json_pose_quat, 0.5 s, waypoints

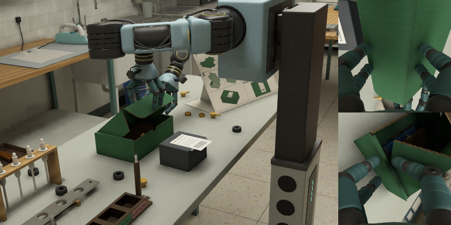R 411 -27 102, 4 71 -70, 40 63 66, 17, tips 19 -29 131, 19 3 128, -19 65 132, -19 -29 131. L 374 114 177, 1 0 -100, 100 -3 1, 69, tips 19 43 131, 19 -43 131, -19 -43 131, -19 43 131. Base. Camera -383 1258 662, 47 -81 -36, -87 -49 -4
{"right": {"position": [0.411, -0.027, 0.102], "rotation": [0.061, -0.199, -0.902, -0.380], "gripper": 0.017, "thumb": [0.019, -0.029, 0.131], "index": [0.019, 0.003, 0.128], "middle": [-0.019, 0.065, 0.132], "ring": [-0.019, -0.029, 0.131]}, "left": {"position": [0.374, 0.114, 0.177], "rotation": [0.005, 0.716, 0.698, 0.006], "gripper": 0.069, "thumb": [0.019, 0.043, 0.131], "index": [0.019, -0.043, 0.131], "middle": [-0.019, -0.043, 0.131], "ring": [-0.019, 0.043, 0.131]}, "base": [0.000, 0.000, 0.000]}

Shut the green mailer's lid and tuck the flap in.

{"right": {"position": [0.411, -0.026, 0.102], "rotation": [0.062, -0.196, -0.903, -0.378], "gripper": 0.030, "index": [0.019, 0.018, 0.133], "middle": [-0.019, 0.070, 0.129], "ring": [-0.019, -0.030, 0.131]}, "left": {"position": [0.385, 0.114, 0.151], "rotation": [0.037, 0.717, 0.695, 0.035], "gripper": 0.070}, "base": [0.000, 0.001, 0.000]}
